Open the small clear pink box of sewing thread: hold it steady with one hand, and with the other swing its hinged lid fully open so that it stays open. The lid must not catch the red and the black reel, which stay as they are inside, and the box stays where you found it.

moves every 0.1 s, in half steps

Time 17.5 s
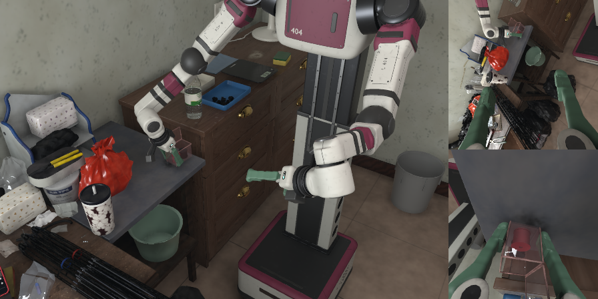C536 R453733563525592530424499566049e475642572 L524668450448556565581556517100e588637466

R500502500498500499535
hold
R500502500500500500500
hold
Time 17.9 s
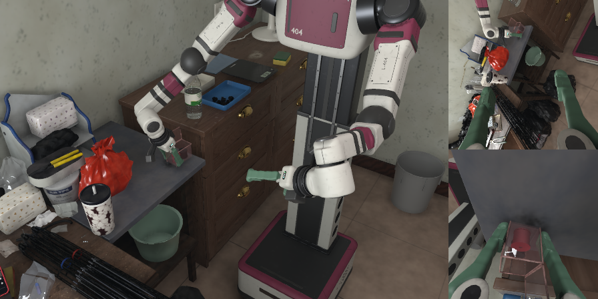C536 R453734562525592530424500565051e475642571 L524668450448556565581556517100e588637466

hold
hold
hold
hold
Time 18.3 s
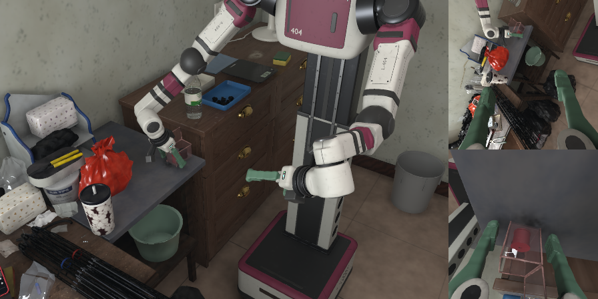C536 R453734562526592530424500565083e475642571 L524668450448556565581556517100e588637466

hold
hold
R498496499
R489484485
R475468471500500500516
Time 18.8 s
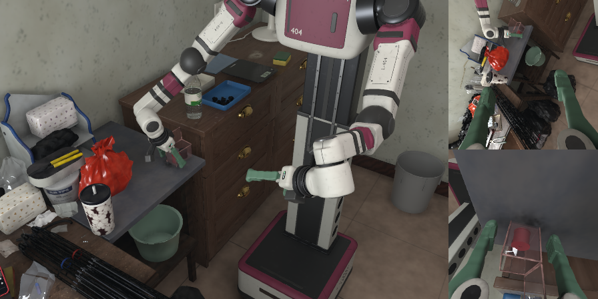C536 R452732561526592530424500565084e475642571 L524668450448556565581556517100e588637466

R465452461
R462442455
R462436455
R465434458
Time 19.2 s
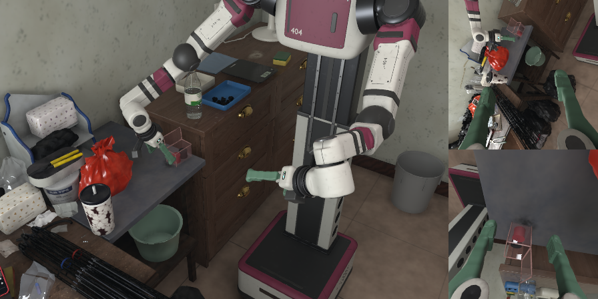C536 R444720552525592529424500565090e470636566 L524668450448556565581556517100e588637466

R470440464
R478454474
R489474485
hold
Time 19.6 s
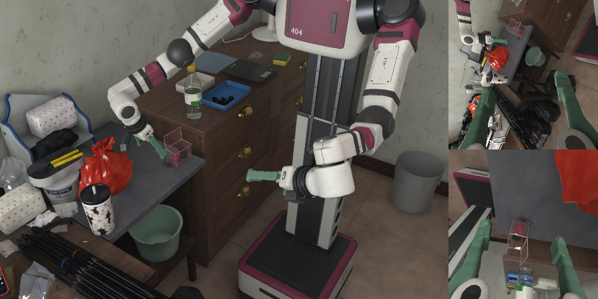C536 R439710546525592530424500565100e466631563 L524668450448556565581556517100e588637466

R500500500
hold
hold
hold
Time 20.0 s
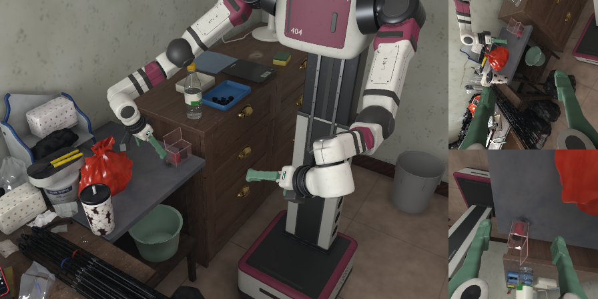C536 R439710546526592530424500565100e466631562 L524668450448556565581556517100e588637466

hold
hold
hold
hold
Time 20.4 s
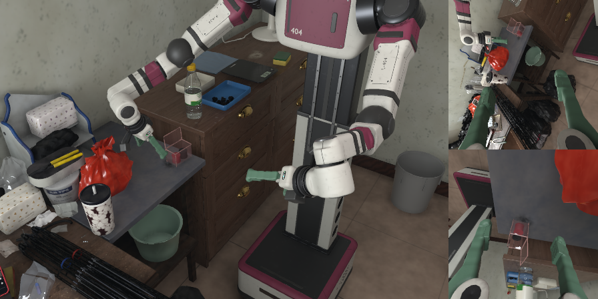C536 R439710546526592530424500565100e466631562 L524668450448556565581556517100e588637466

hold
hold
hold
hold
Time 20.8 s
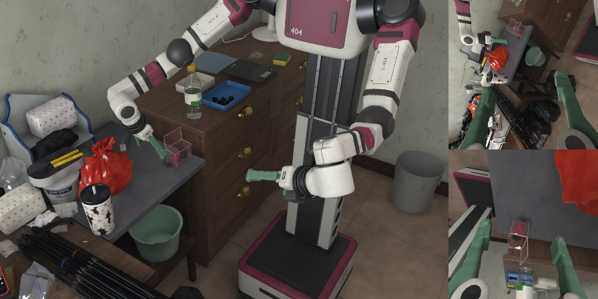C536 R439710546526592530424500565100e466631562 L524668450448556565581556517100e588637466

done
